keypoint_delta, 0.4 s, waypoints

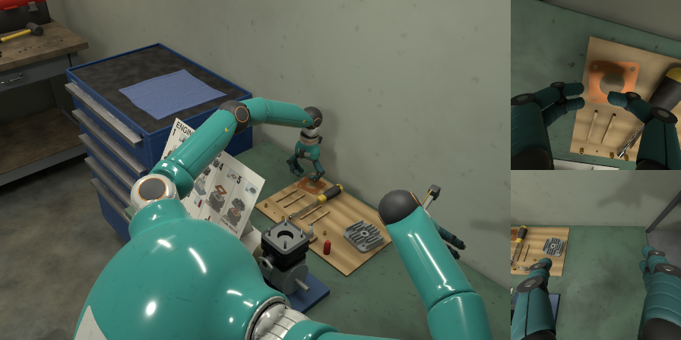R 368 711 728, 49 72 49, 71 0 -70, 126, tips 0 -75 146, 12 74 147, -12 74 147. L 174 982 1276, -1 100 1, 78 1 -63, 30, tips 0 24 130, 12 -23 130, -12 -22 131. Base. Camera 1017, 0 60 80, 100 0 0

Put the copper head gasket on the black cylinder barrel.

R500500500500500500500500500t500500500i500500500m500500500 L500529502497499500504500495t500499500i500501500m500499500 B500500500
